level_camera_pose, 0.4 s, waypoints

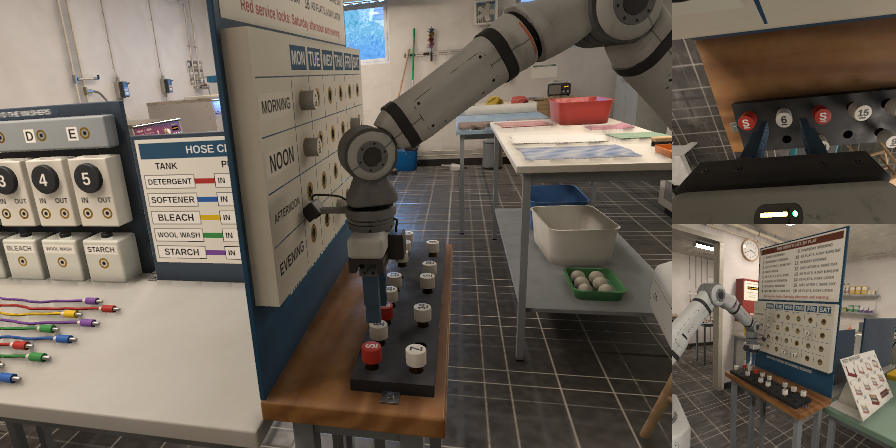R 37 319 643, 1 100 -1, 25 0 97, 44. Camera 1249, -2 28 96, 100 7 0
R509580411501600499525500597044

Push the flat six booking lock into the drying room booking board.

R509583411501600499525500597044
